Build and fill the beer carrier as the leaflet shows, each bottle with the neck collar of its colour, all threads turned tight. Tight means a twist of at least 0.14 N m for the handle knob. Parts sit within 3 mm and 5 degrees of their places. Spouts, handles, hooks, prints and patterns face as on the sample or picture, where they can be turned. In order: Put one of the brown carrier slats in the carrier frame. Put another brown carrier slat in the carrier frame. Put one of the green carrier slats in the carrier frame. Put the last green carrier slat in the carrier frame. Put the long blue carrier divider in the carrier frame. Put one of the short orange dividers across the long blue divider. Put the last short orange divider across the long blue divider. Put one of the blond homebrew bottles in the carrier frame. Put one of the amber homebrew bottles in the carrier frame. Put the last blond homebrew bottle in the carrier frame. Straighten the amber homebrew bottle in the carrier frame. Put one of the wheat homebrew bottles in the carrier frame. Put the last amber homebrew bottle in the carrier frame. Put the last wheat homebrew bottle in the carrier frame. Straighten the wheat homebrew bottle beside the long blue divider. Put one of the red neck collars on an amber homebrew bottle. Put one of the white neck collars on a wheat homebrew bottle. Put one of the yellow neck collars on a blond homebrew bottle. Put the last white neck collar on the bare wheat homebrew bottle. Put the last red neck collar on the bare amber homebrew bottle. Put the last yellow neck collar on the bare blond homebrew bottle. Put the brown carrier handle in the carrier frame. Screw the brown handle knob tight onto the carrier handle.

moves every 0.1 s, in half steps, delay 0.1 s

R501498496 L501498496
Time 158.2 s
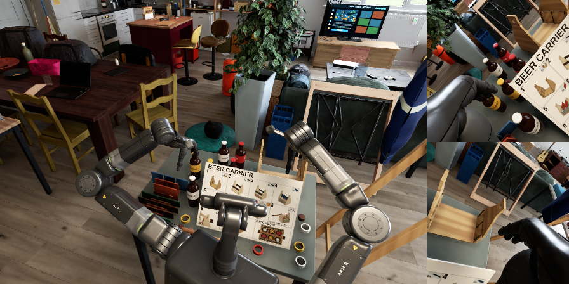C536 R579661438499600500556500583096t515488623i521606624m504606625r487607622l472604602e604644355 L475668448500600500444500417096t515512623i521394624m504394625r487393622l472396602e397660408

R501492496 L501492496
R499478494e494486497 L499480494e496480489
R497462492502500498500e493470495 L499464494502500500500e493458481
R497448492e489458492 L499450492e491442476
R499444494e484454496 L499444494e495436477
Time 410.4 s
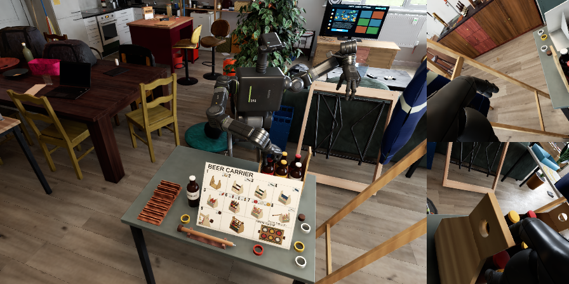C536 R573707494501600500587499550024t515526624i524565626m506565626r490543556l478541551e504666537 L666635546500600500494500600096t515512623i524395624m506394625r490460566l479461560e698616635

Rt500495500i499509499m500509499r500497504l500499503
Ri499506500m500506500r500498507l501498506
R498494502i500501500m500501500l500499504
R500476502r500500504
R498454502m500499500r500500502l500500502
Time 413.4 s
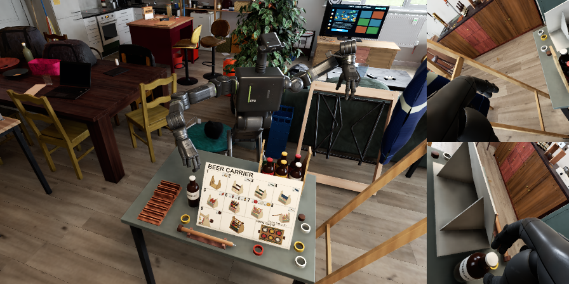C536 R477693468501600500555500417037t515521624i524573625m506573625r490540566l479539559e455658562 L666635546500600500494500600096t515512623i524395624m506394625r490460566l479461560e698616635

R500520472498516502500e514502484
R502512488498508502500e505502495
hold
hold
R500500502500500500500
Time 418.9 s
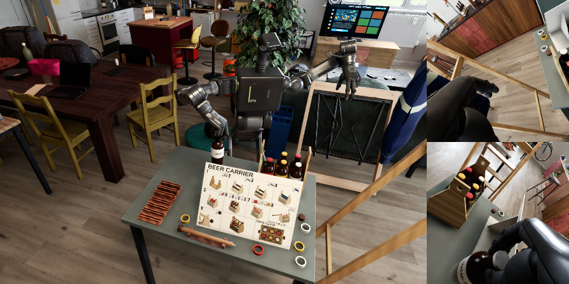C536 R509663487500600500596500470019t515527624i524560625m506561626r489542556l478542551e462647557 L666635546500600500494500600096t515512623i524395624m506394625r490460566l479461560e698616635

R593452544500462500500
R593450544500460500500
R589450543500462500500
R590450546500460500500
R588452545500460498500e561470472
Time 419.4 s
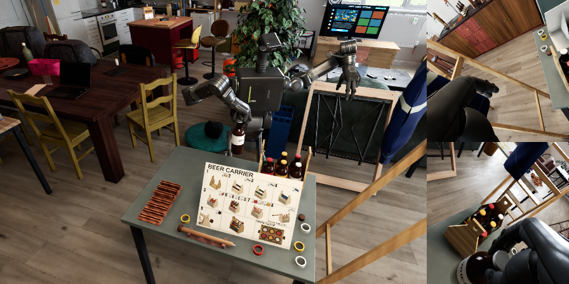C536 R534651498500600500600500505019t515527624i524560625m506561626r489542556l478542551e473642549 L666635546500600500494500600096t515512623i524395624m506394625r490460566l479461560e698616635

R588454545500460498500e564468475
R588458547500462500500e568472478
R588464549500460500500e572474480
R584474545500460500500
R583482542500460500500
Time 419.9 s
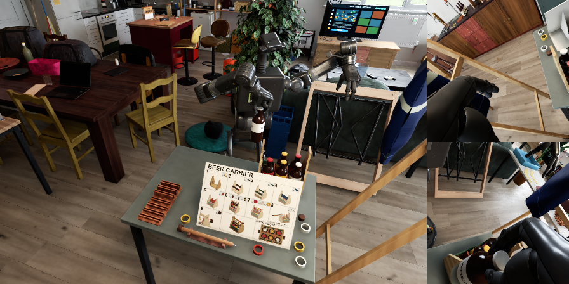C536 R557641509500600500591500541019t515527624i524560625m506561626r489542556l478542551e490635542 L666636546500600500494500600096t515512623i524395624m506394625r490460566l479461560e698616635

R578498536500460500500t500519495m499488494
R568512530500460498500e568500488
R554532518500460498500e553498494
R538552505500460500500e541500498
R523574495500464500500e533512493
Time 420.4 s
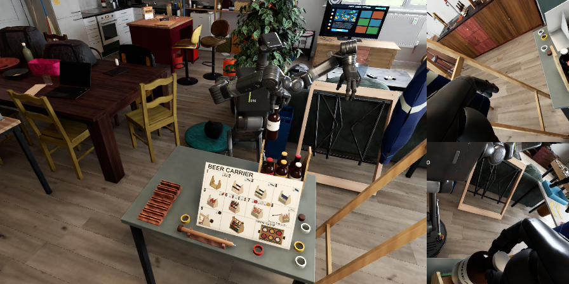C536 R576646516500600500570500571019t515526625i524559625m506561625r489542556l478542551e508634539 L666635546500600500494500600096t515512623i524395624m506394625r490460566l479461560e698616635

R510588485500468500500e524532491
R501598480500474500500e514550488 Le500502498
R493602479500482500500e506554489
R490594482500490500500e497552492 Le502506500
R492580489e493546495
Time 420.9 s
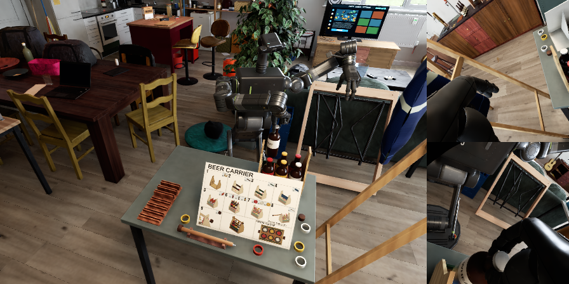C536 R578672512500600500551500586019t515526625i524559625m506561625r489542556l478542551e513643536 L666636546500600500494500600096t515512623i524395624m506394625r490460566l479461560e698616635

R495558495498498500500e494534497
R496536499e492520501
R496516501e494510501
Re500502500
hold
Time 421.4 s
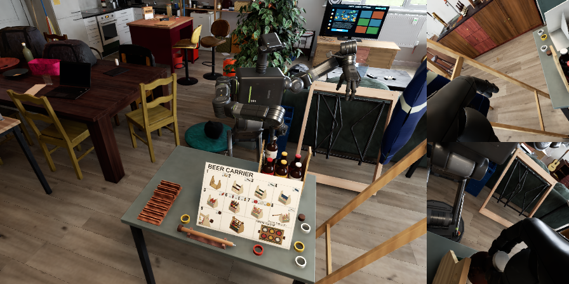C536 R577684510500600500550500587019t515526625i524559625m506561625r489542556l478542551e512651535 L666635546500600500494500600096t515512623i524395624m506394625r490460566l479461560e698616635

hold
R498496502
hold
hold
R495494503
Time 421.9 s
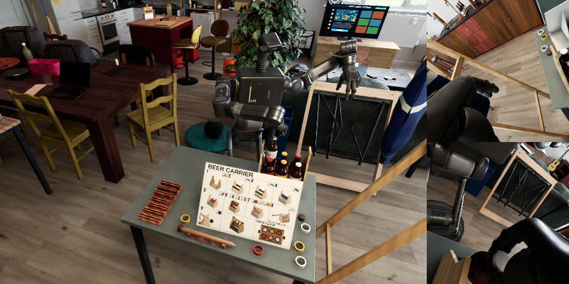C536 R577684510500600500550500587019t515526625i524559625m506561625r489542556l478542551e512652535 L666635546500600500494500600096t515512623i524395624m506394625r490460566l479461560e698616635

hold
hold
hold
R497498506
R497504506
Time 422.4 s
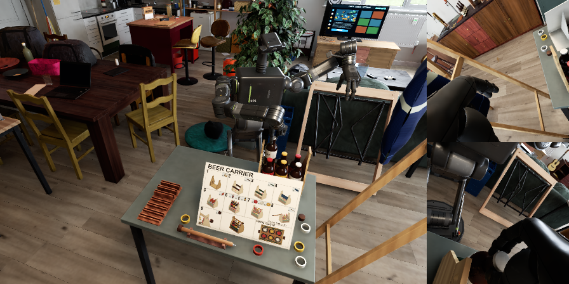C536 R577684510500600500550500587019t515526625i524559625m506561625r489542556l478542551e511652535 L666635546500600500494500600096t515512623i524395624m506394625r490460566l479461560e698616635

R497508508
R497512508
R497520506
R498528502
R498542502e496518499
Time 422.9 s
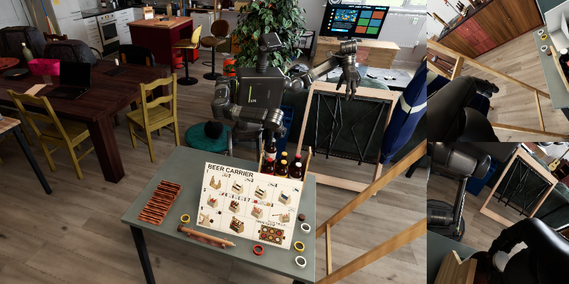C536 R577689511500600500550500587019t515526625i524559625m506561625r489542556l478542551e510654535 L666635546500600500494500600096t515512623i524395624m506394625r490460566l479461560e698616635

R498554502e494524501
R496558501e496530501
R498554502e498528502
R497542504e500522500
R497526504e500514500
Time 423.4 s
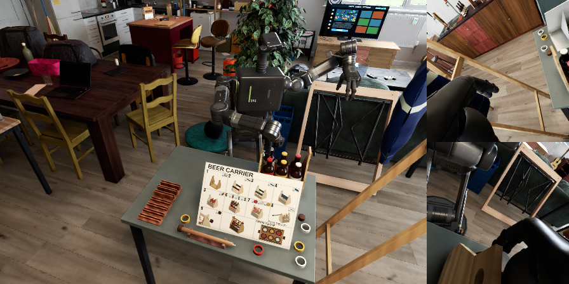C536 R577704511500600500550500587019t515526625i524559625m506561625r489542556l478542551e509661536 L666635546500600500494500600096t515512623i524395624m506394625r490460566l479461560e698616635

R498508502e500504500
hold
hold
hold
hold
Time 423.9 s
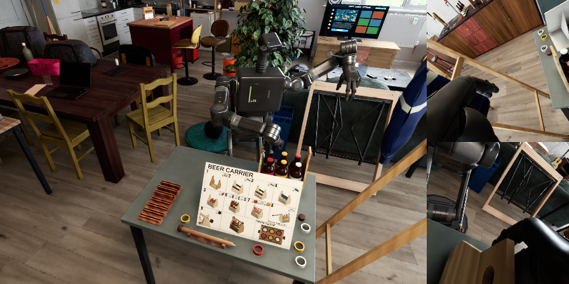C536 R577707511500600500550500587019t515526625i524559625m506561625r489542556l478542551e509663536 L666635546500600500494500600096t515512623i524395624m506394625r490460566l479461560e698616635

R498502502t500515496i499494498m500491495
R498504502t500505499i499498500m500497499
R498502502t500499500i500501500m500501500
Rt500498500i500501500m500501500
Rt500498500i500502500m500502500
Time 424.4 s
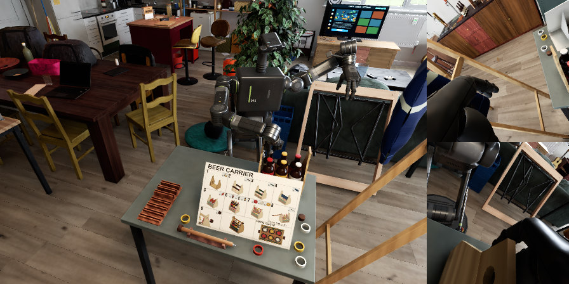C536 R577707511500600500550500587021t515525625i524560626m506562626r489542556l478542551e509664536 L666635546500600500494500600096t515512623i524395624m506394625r490460566l479461560e698616635

Rt500498500i500502500m500502500
Rt500495500i500508500m500507500r500499501l500499501
Rt500494500i500511500m500510500r501497503l500500503
Rt500497500m500508500r500498506l501498505
R498494502t501500500r500499505l500499503
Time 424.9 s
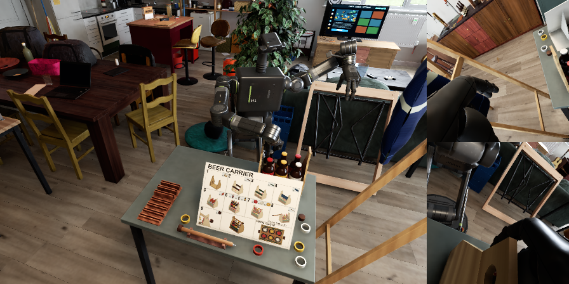C536 R576708511500600500550500587036t514520625i524570626m506571626r490540558l478541553e509664536 L666635546500600500494500600096t515512623i524395624m506394625r490460566l479461560e698616635

R498474502l501498505
R500448502r500500502
R500420502r500500502l501499503
R498402502r500500502l500500502e506444499
R498392502r500500502
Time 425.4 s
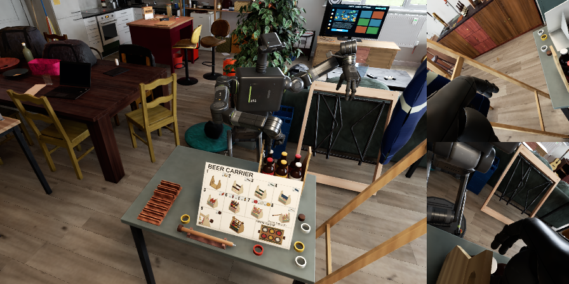C536 R577696511500600500550500587038t515520625i524573626m506573626r490540564l479539559e509659535 L666635546500600500494500600096t515512623i524395624m506394625r490460566l479461560e698616635

R496386501r500500502
R493386503500506500500
R490388503500512500500
R481392503500520500500e495438509
R475402504500528500500e480442511
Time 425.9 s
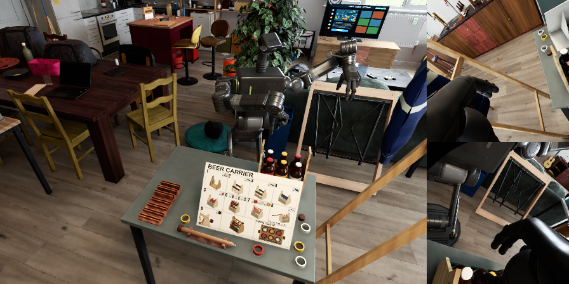C536 R575666511500600500555500584038t515520625i524573626m506573626r490540566l478539560e511644536 L666635546500600500494500600096t515512623i524395624m506394625r490460566l479461560e698616635

R469428504500534500500
R467454505500538500500
R467484505500538500500
R467496503500540500500
R467508503500540500500
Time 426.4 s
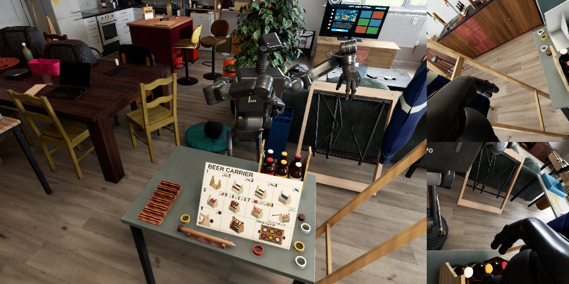C536 R568653512499600499579501562038t515520625i524573626m506573626r490540566l478539560e500636539 L666635546500600500494500600096t515512623i524395624m506394625r490460566l479461560e698616635

R469512504500538498500
R467514505500538498500e434506521
R467512505500538500500e438500525
R467512505500540500500
R467514503500540498500
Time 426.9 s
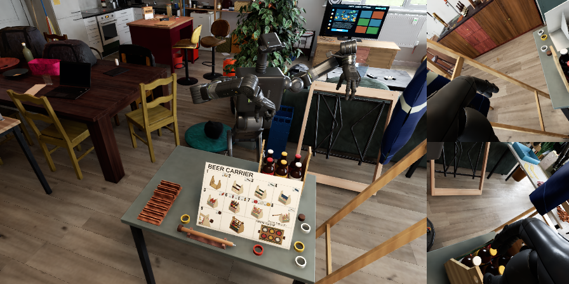C536 R560657513499600500595501530038t515520625i524573626m506573626r490540566l478539560e483638544 L666635546500600500494500600096t515512623i524395624m506394625r490460566l479461560e698616635

R467512503500538498500
R467514503500538500500
R469512504500538500500
R469512504500538500500
R469512506500538500500
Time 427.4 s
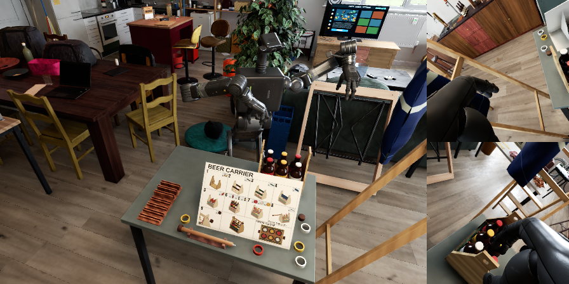C536 R552660514500600500600500495038t515520625i524573626m506573626r490540566l478539560e470640552 L666635546500600500494500600096t515512623i524395624m506394625r490460566l479461560e698617635

R467514503500540500500e459498534
R467514503500540500500e460494537
R469512504498536500500
R481508503500522500500
R492502501500508500500
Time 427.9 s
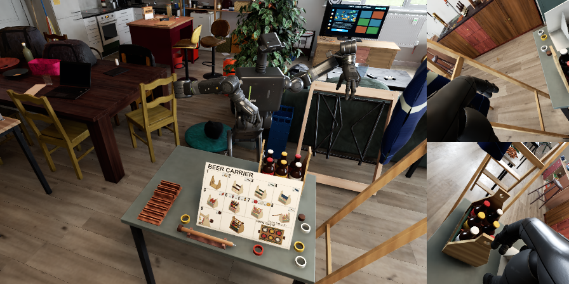C536 R544664515500600500592500462038t515520625i524573626m506573626r490540566l478539560e459640561 L666635546500600500494500600096t515512623i524395624m506394625r490460566l479461560e698616635

hold
hold
hold
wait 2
R500498498
hold
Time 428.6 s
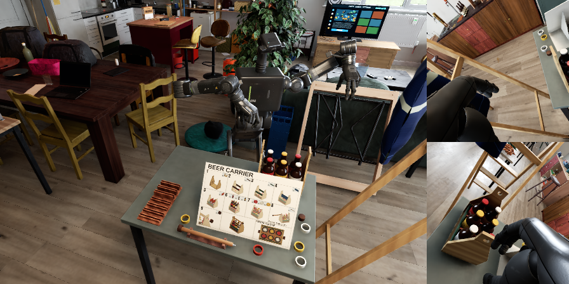C536 R544664515500600500592500460038t515520625i524573626m506573626r490540566l478539560e459640562 L666635546500600500494500600096t515512623i524395624m506394625r490460566l479461560e698616635

hold
hold
R486506502500516500500
R473512502500532500500
R467512503500540498500
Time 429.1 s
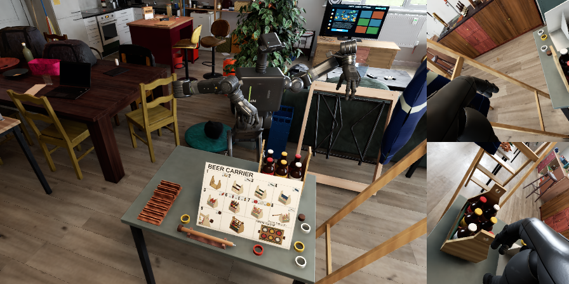C536 R543665515500600500589500454038t515520625i524573626m506573626r490540566l478539560e458640562 L666635546500600500494500600096t515512623i524395624m506394625r490460566l479461560e698616635

R467512505500540500500
R467514505500540500500
R469514504500538500500
R469514502500538500500
R469514502500538500500e485498522
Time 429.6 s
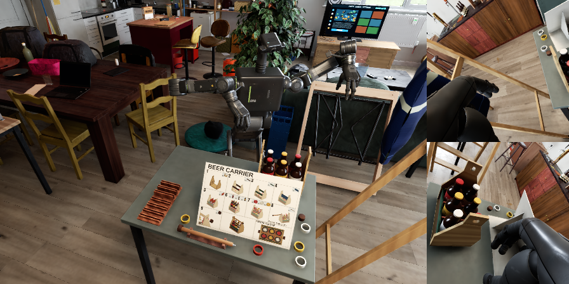C536 R534669516500600500567500425038t515520625i524573626m506573626r490540566l478539560e452641570 L666635546500600500494500600096t515512623i524395624m506394625r490460566l479461560e698616635

R471512502500536500500e487494520
R473510502500534500500
R477510503500528500500
R484506502500518500500
R492502499500510500500
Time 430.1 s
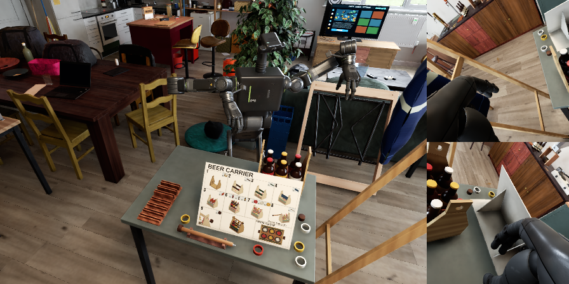C536 R528672517501600500542500409038t515520625i524573626m506573626r490540566l478539560e448640574 L666635546500600500494500600096t515512623i524395624m506394625r490460566l479461560e698616635

hold
hold
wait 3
L502500498
L510502497500498502500
L521504497497494506500
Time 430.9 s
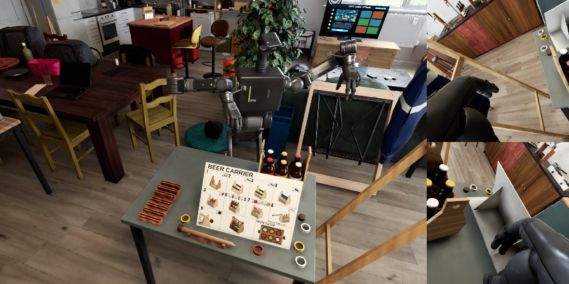C536 R527672517501600500539500408038t515520625i524573626m506573626r490540566l478539560e448641575 L666635546500600500494500600096t515512623i524395624m506394625r490460566l479461560e698616635

L533510497497492510500
L543516496496492512500e520542505
L550524493496490514500e521550505
L552532487498490514500
L553542483498490516500
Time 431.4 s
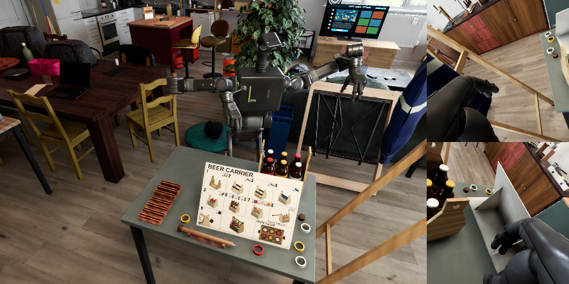C536 R527672517501600500539500408038t515520625i524573626m506573626r490540566l478539560e448640575 L675639545491600497487502599096t515512623i524395624m506394625r490460566l479461560e703626636

L550552477499490518500
L541562468499492520500
L530570458501496518500
L512576447504500517500e512582447
Re500500502 L493578438506502515500e504580432
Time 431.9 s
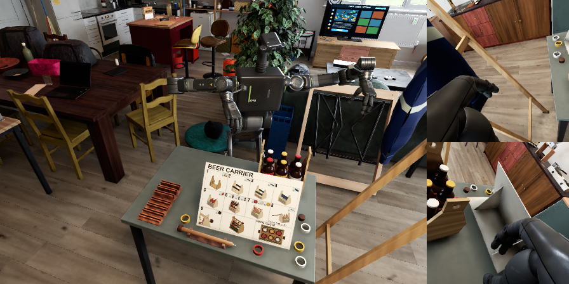C536 R527672517501600500539500408038t515520625i524573626m506573626r490540566l478539560e448641575 L685652539476597495480500598096t515512623i524395624m506394625r490460566l479461560e709648629

L470578427506506513500e498580419
L447568418505510507500e488570403
L426564412508514501500e477558392
L406552411507518497500e467542382
L389538413505522491500e459526383
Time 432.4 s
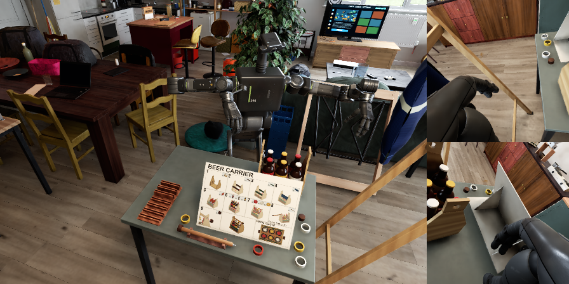C536 R527672517500600500539500408038t515520625i524573626m506573626r490540566l478539560e448640575 L677673519465594503487492599096t515512623i524395624m506394625r490460566l479461560e707667606

L379528418502522484500e449510381
L372512425499522480500e442496386
L372502435498522475500e437480394
L373492443494522471500e432468401
L379482454492520469500e428458411
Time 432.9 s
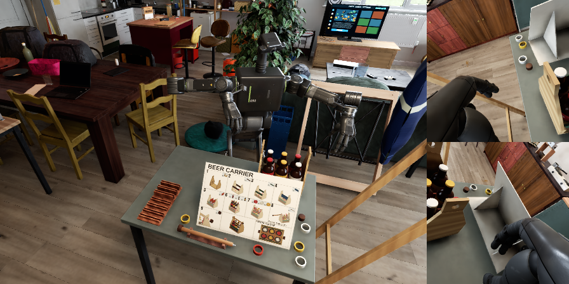C536 R527673517500600500539500408038t515520625i524573626m506573626r490540566l478539560e448640575 L646680498481598511506490599096t515512623i524395624m506394625r490460566l479461560e693669576

L390478464491518466500e432452427
L399474471487518466500e429450435
L412472477487514468500e433450448
L424472483486512470500e439452459
L439474487486508474500e446458468
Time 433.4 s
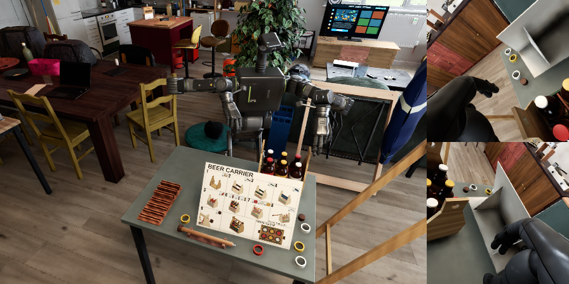C536 R527672517501600500539500408038t515520625i524573626m506573626r490540566l478539560e448640575 L619675488512599503520494598096t515512623i524395624m506394625r490460566l479461560e674656556

L451476491487508478500e455462477
L462478495490506482500e460468482
L474484498492504487500e475478490
L486492500495502491500e483486493
L494494501
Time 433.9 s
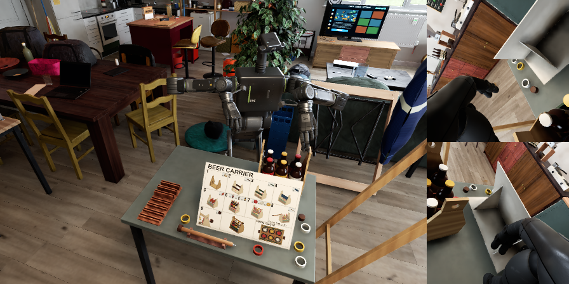C536 R527673517501600500539500408038t515520625i524573626m506573626r490540566l478539560e448640575 L607669484532595492525499597096t515512623i524395624m506394625r490460566l479461560e663647550

hold
hold
hold
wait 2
L503496505
hold
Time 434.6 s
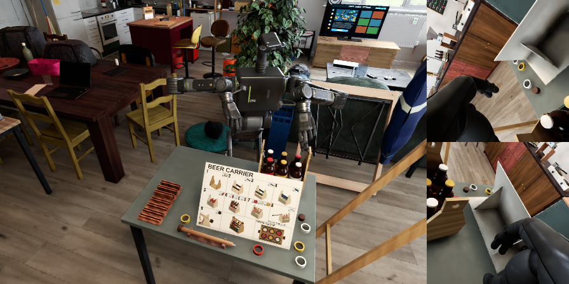C536 R527672517501600500539500408038t515520625i524573626m506573626r490540566l478539560e448640575 L606669484533594492526500597096t515512623i524395624m506394625r490460566l479461560e662646550

L503496505
hold
hold
L502516502t500499500i500503501m500501500
L502540502498500500500t500494501i500510501m500507500
L504570503t500489501i500515501m500512500
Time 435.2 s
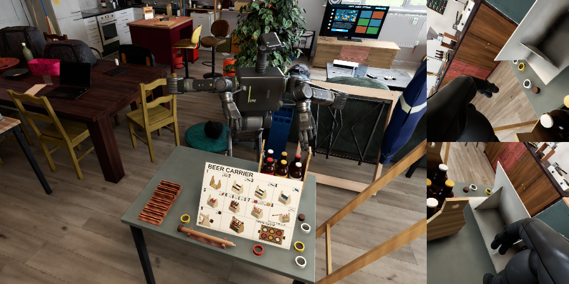C536 R527672517501600500539500408038t515520625i524573626m506573626r490540566l478539560e448640575 L606670485533594492526500597096t515512623i524395624m506394625r490460566l479461560e662646550

L504588501t500486501i500512500m500512500
L504596501t500487500i500510499m500512500
L502592502t500488500i500511500m500512500e508542503
L502572502t500487500i500512500m500512500
L502546502t500487500i500513500m500512500
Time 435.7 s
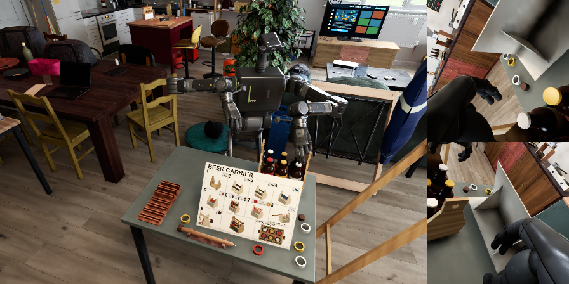C536 R527672517501600500539500408038t515520625i524573626m506573626r490540566l478539560e448640575 L607689484533594491526500597070t515496624i524413625m506409625r490460566l479461560e665658551

L502522502500500500500t500489500i500505500m500512500
Lt500497500i500505500m500505500
L500498502t500498500m500504500
Lt500501500i500501500m500501500
Lt500493499i500503499m500505499r500500499l500500499
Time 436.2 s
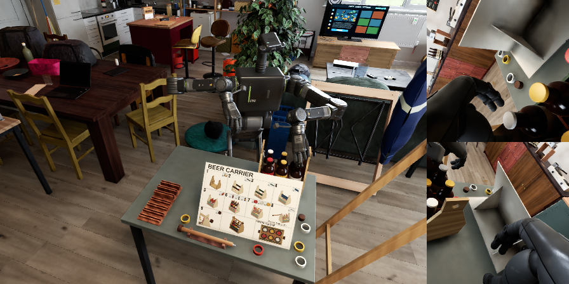C536 R527672517501600500539500408038t515520625i524573626m506573626r490540566l478539560e448640575 L606699484533594491526500597041t515482624i524426625m506425625r490460566l479461560e666661551

Lt500499500i500501500m500501500
L502504502t500495500i500503500m500502500
L502514502t500501500i500499500m500499500
L502524502i500499500r500500501
L502530502l500500501
